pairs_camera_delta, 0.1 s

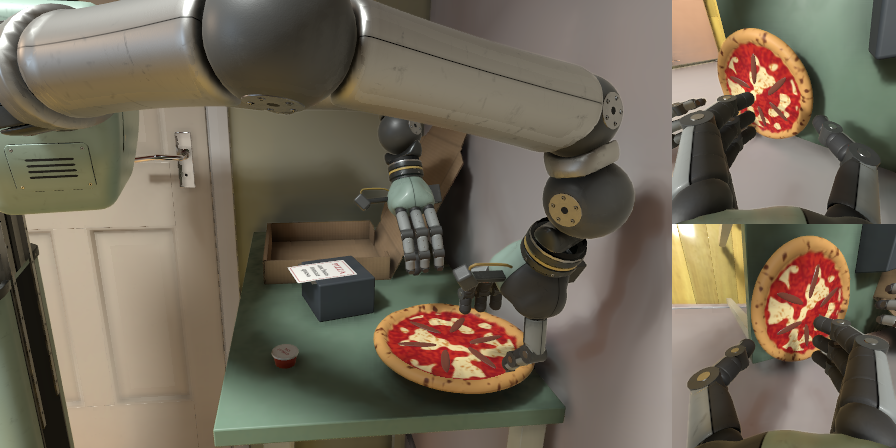R 206 136 627, -13 69 71, -23 -72 65, 68, tips 0 -44 145, 23 41 146, 0 41 146, -23 41 146. L 141 67 824, 12 98 -17, 0 17 99, 68, tips 0 44 145, 23 -41 147, 0 -41 147, -23 -41 147. Base. Camera 440, 0 -95 -30

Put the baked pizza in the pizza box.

R: position x=+0 y=+0 z=+0 thumb thumb_x=+0 thumb_y=+0 thumb_z=+0 index index_x=+0 index_y=+0 index_z=+0 middle middle_x=+0 middle_y=+0 middle_z=+0 ring ring_x=+0 ring_y=+0 ring_z=+0 | L: position x=+9 y=+5 z=-2 rotation rx=-3.2 ry=-10.9 rz=+1.3 grip=+1 thumb thumb_x=+0 thumb_y=+0 thumb_z=+0 index index_x=+0 index_y=+0 index_z=+0 middle middle_x=+0 middle_y=+0 middle_z=+0 ring ring_x=+0 ring_y=+0 ring_z=+0 | base forward=+0 left=+0 turn_left=+0.0
